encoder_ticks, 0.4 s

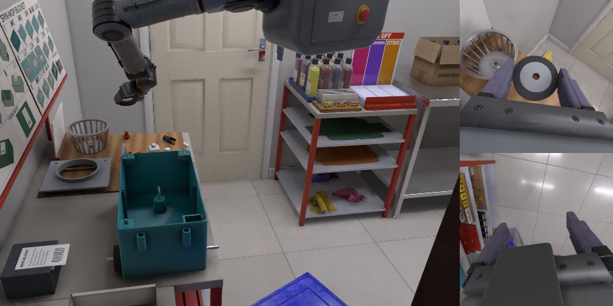R joints 101 49 -118 95 -70 6 136, 501 -329 344, 0 0 -100, 0 -100 0, 94. L joints 67 54 -113 88 1 -40 -71, 619 371 224, 78 13 -62, 17 -99 0, 69. Torso joints 707. Base. Camera -835 809 795, 74 -47 -48, -52 -85 4
3202,2607,704,3134,1251,2112,3590,94,2814,2666,766,3055,2065,1590,1235,69,707,0,0,2048

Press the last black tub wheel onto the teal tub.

3203,2607,704,3133,1250,2113,3589,94,2814,2664,766,3054,2065,1590,1235,57,707,11,-25,2106
